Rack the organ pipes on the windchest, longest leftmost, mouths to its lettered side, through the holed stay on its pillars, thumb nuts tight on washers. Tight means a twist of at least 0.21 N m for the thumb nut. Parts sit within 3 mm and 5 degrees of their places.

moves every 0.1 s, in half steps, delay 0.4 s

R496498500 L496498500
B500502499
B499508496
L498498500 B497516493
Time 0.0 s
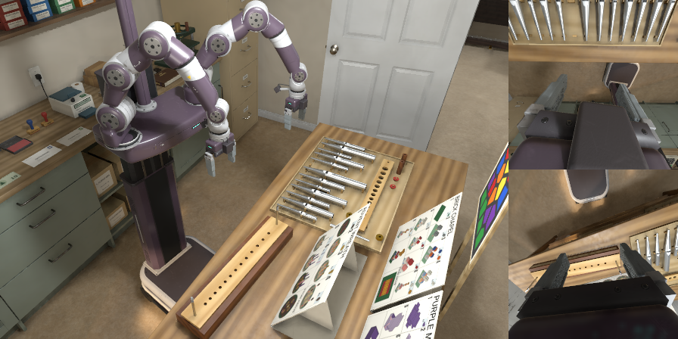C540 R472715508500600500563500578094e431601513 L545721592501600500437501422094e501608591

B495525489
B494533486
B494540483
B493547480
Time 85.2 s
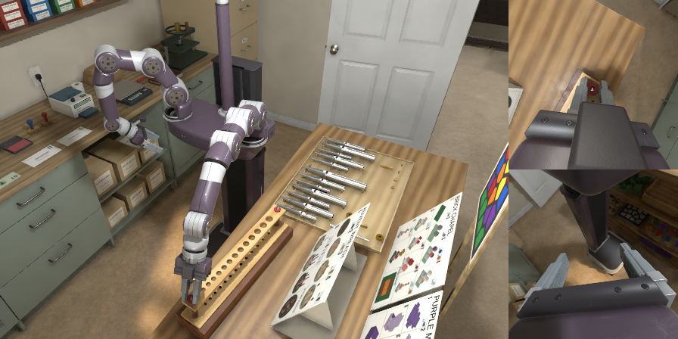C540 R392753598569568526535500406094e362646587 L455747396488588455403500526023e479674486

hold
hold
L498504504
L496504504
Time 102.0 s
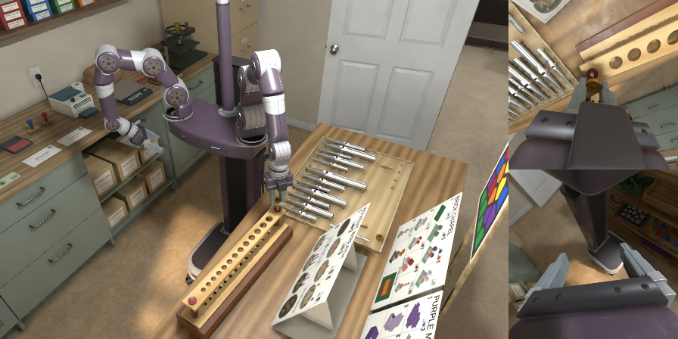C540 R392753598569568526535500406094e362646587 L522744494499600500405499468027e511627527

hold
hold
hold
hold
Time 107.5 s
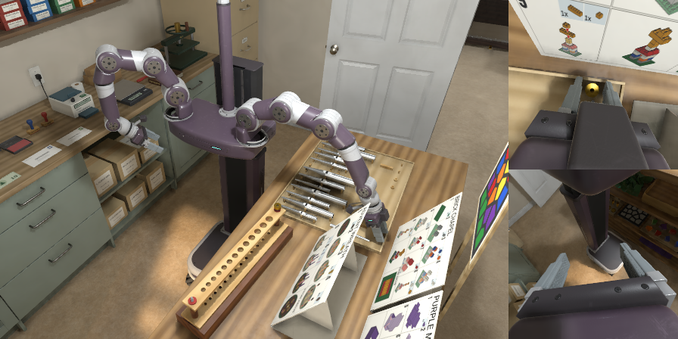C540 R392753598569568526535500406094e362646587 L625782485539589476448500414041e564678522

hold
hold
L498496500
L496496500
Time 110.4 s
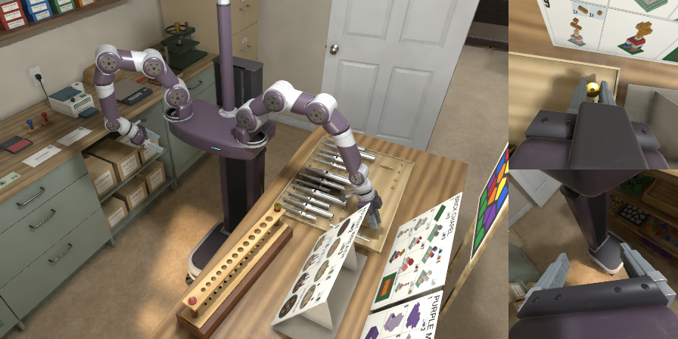C540 R392753598569568526535500406094e362646587 L613768493540588476448500414025e555661527

L395458473500518502500
L396460461500520502500
L398458453500522502500
L399460450500522502500
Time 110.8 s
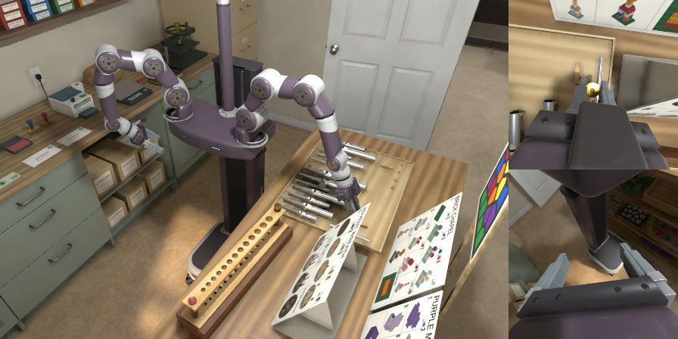C540 R392753598569568526535500406094e362646587 L593759497539588473442501418025e543647531

L399462448500522502500
L399462445500522502500
L399462443498522502500e446466485
L401464442498522502500
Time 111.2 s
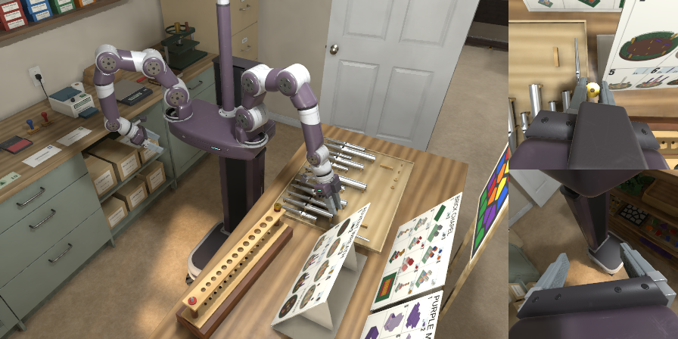C540 R392753598569568526535500406094e362646587 L575751490535589469433501426025e533640530

Re498502500 L401466442500524502500e401556589
Re498502500 L400470440500524502500e409560590
L375466426498530504500e412558578
L332464410499538510500e416544555
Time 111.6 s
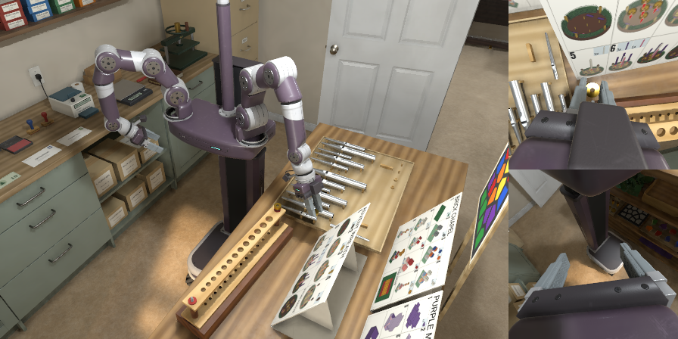C540 R392753598569568526535500406094e362646586 L552743478529589464421501438025e519630526

L300464395499546516500e424534529
L292472390500548518500e438528501
L312476394499544516500e452516476
L372488417501532508500e470508454
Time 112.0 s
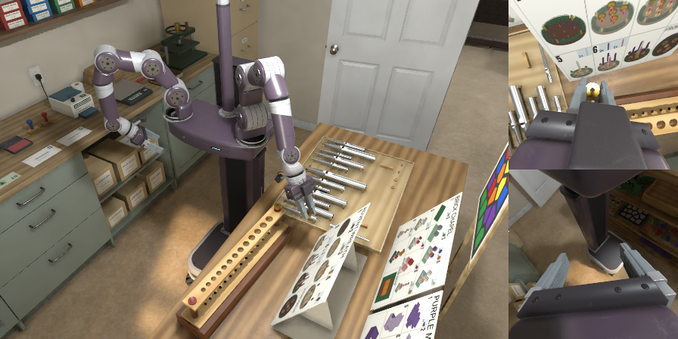C540 R392753598569568526535500406094e361646586 L548739473534587464419507441025e513633530

L411496427500526504500e477508446
L415498427500524502500e475514444
Re508502503 L415500425498524502500e473518440
L415502423498524502500e471524438
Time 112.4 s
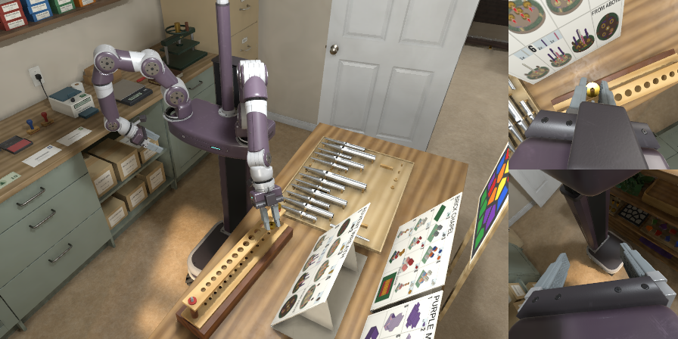C540 R392753598569568526535500406094e361646586 L514734453518589457407502464025e501638532

L417504421498524502500e471532438
L419504419498524500500e469538438
L421508419498524500500e469548438
L423512418500522502500
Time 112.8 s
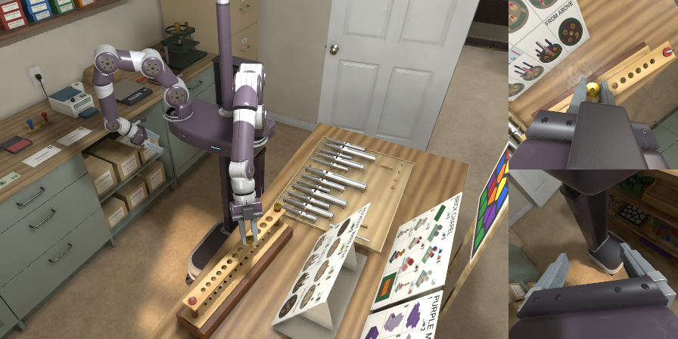C540 R392753598569568526535500406094e362646587 L493734435508589455401501483025e494642517

L425514416500522504500
Re506502501 L420520413500526504500e471598440
L418524407500526504500e474648452
L418526409503528506500
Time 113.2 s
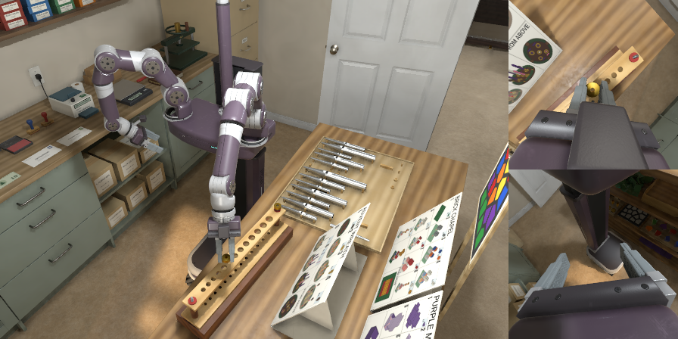C540 R392753598569568526535500406094e362646587 L478735420503589454400502497025e489648507

L432516428505530512500e488654451
L447516444507532515500e500650458
L467524471511530513500e512634479
Re502500500 L490502495512524517500e526578494
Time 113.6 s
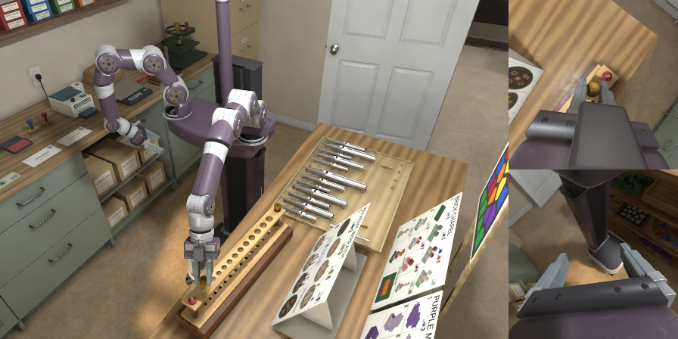C540 R392754598569568526535500406094e363646587 L462739403501588452401506510025e480658493

L509498513e536540501
Le538534497
Le534550493
Le534550493
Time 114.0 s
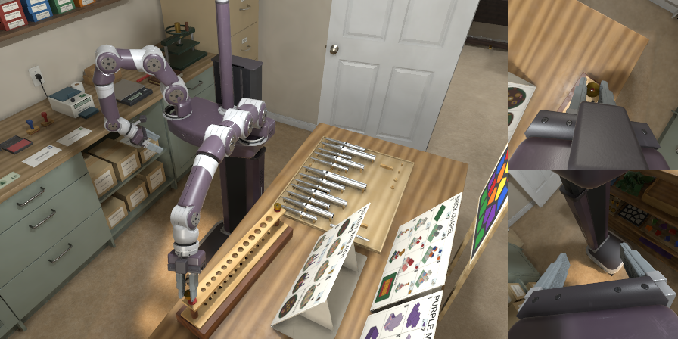C540 R392754598569568526535500406094e363646587 L454742395500587450403511519025e475670487

Le534548493
Le531510487
Le531510487
L502496504500500500500
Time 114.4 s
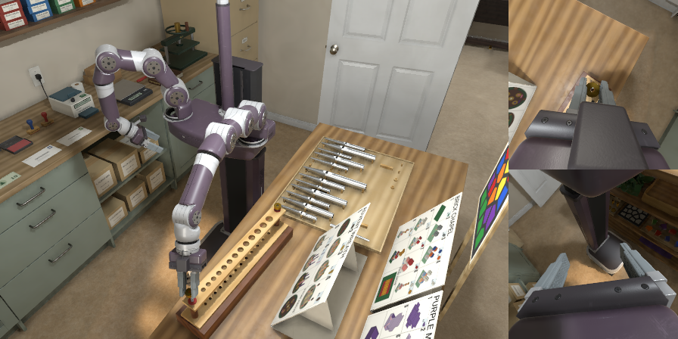C540 R392753598569568526535500406094e363646587 L455741396500586450403511519025e475668488

L502498504500496500500
L502500502500492502500
L502500502500484504500
L502498504501478506500
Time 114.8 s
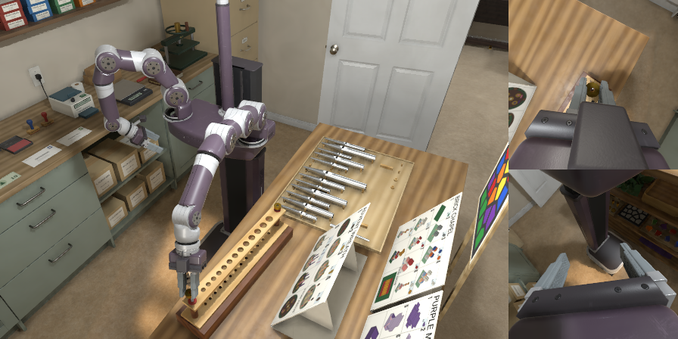C540 R392753598569568526535500406094e363646587 L455741396500586450402511519025e475668488

L505498506503472506500
L506500505503468506500
L506500503503464506500
L504500504501464508500
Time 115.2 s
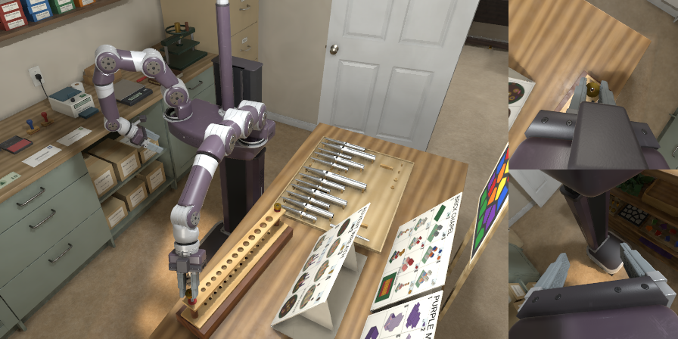C540 R392753598569568526535500406094e363646587 L455741396502587450401509511025e475669488

L505502506501466508500
L505500506501470506500
L504500504502476504500
L502500504502484504500
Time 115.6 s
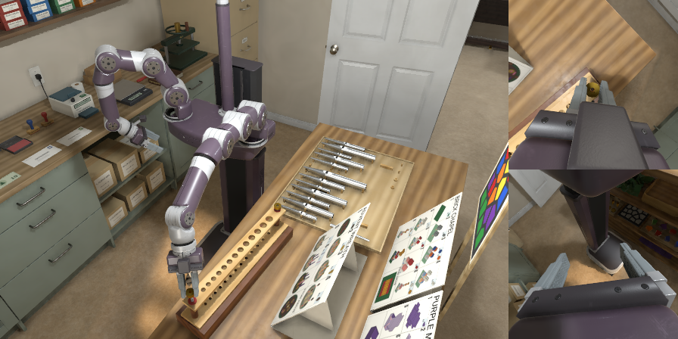C540 R392753598569568526535500406094e363646587 L456741397510588453401504488025e473672487

L502500504500492502500
hold
hold
hold
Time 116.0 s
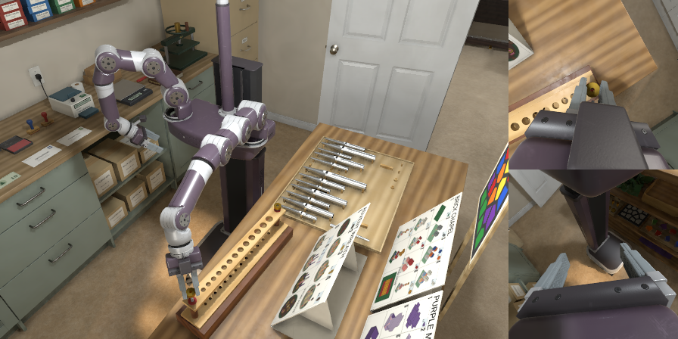C540 R392753598569568526535500406094e363646587 L456742397515589457406500467025e471680486

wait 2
L504498504
L506498505
hold
L502496504500498500500
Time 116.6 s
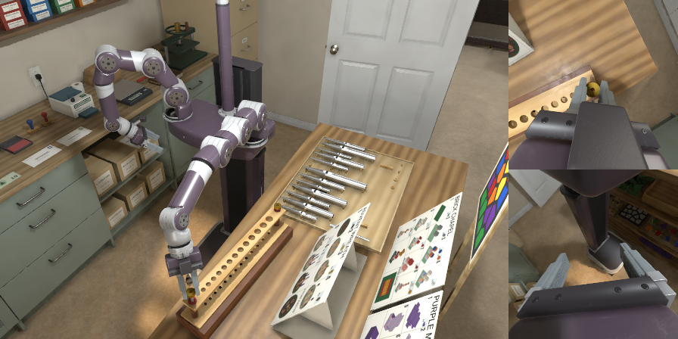C540 R392753598569568526535500406094e363646587 L456742397516589457406500466025e471680486

hold
L500500502
L500508502
L500516502
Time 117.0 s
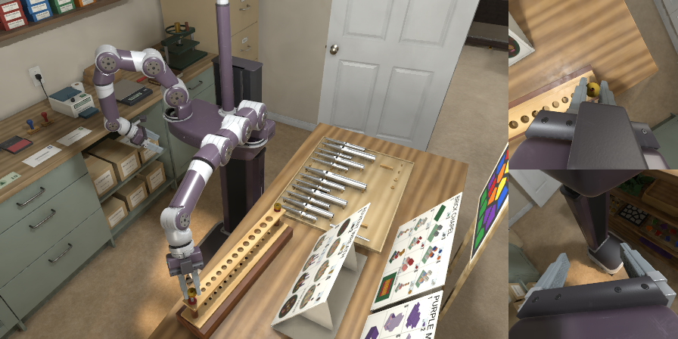C540 R392753598569568526535500406094e363646587 L457742398516589457406500466025e471678486

L502520504
L502516504498500500500
L502512502
L502510502
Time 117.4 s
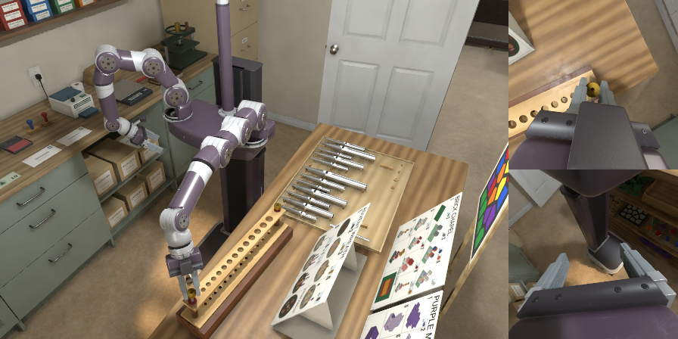C540 R392753598569568526535500406094e363646587 L457743397516589457406500465025e471680486

L502510504
hold
hold
hold
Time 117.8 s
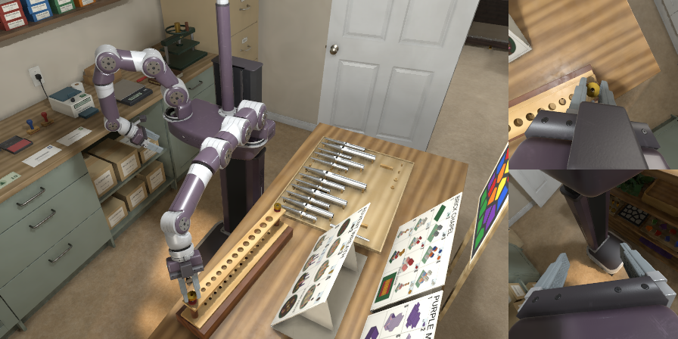C540 R392753598569568526535500406094e362646587 L457746397516588456406500465025e471681486

L506510503
L508510505
L510510505
hold
hold
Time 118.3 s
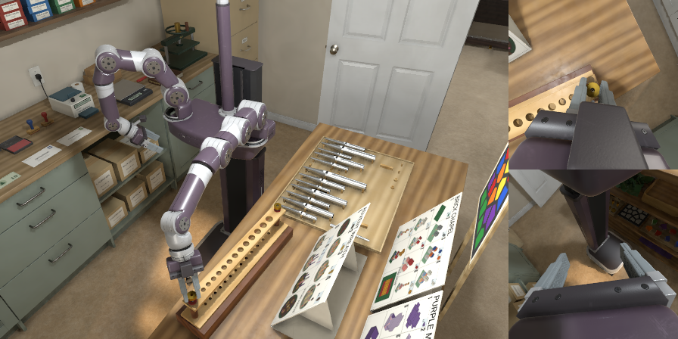C540 R392753598569568526535500406094e362646587 L457746397516588456406500465025e471681486

L506510501
L506510499
L504510498
hold
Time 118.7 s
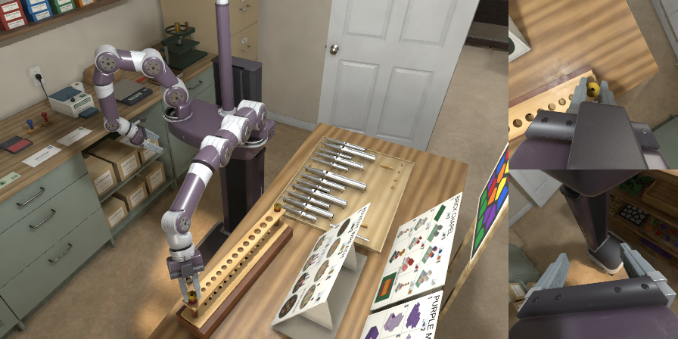C540 R392753598569568526535500406094e362646587 L457746397515588456406499465025e471680486

L504510498
hold
hold
L506510501
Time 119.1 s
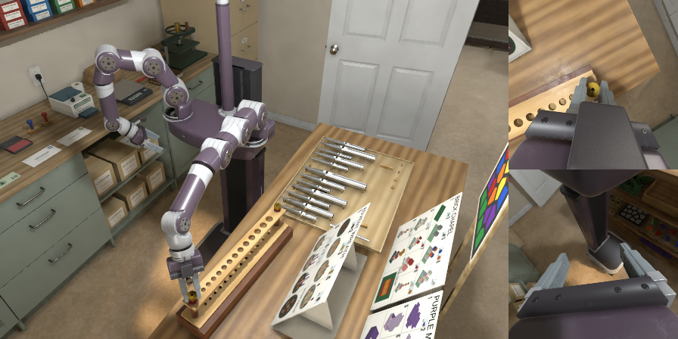C540 R392753598569568526535500406094e362646587 L457746397516589456406500465025e471683486

L508510503
hold
hold
hold
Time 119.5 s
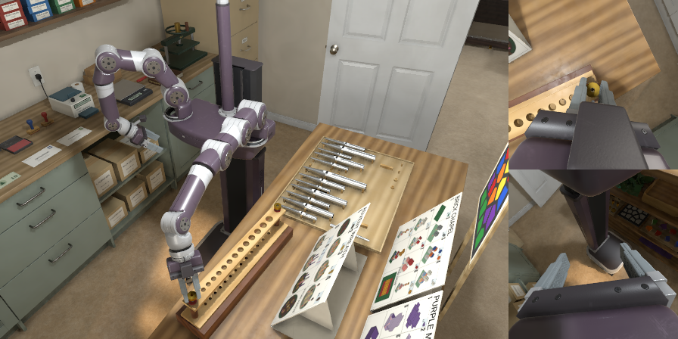C540 R392753598569568526535500406094e362646587 L457746397516589456406500465025e471683486

L507510507
L505510512
hold
hold
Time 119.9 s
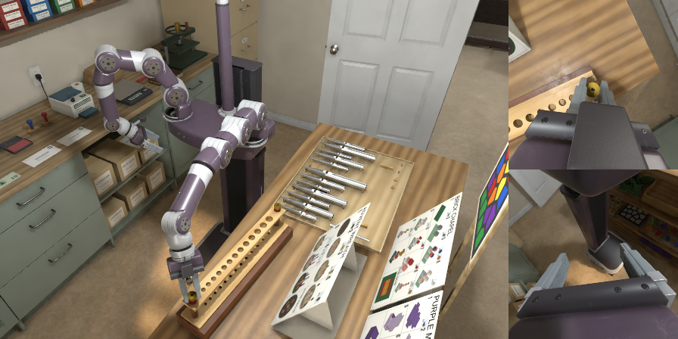C540 R392753598569568526535500406094e362646587 L457746397516588456406499465025e471681486

hold
L501510508
L499510508
L497510508
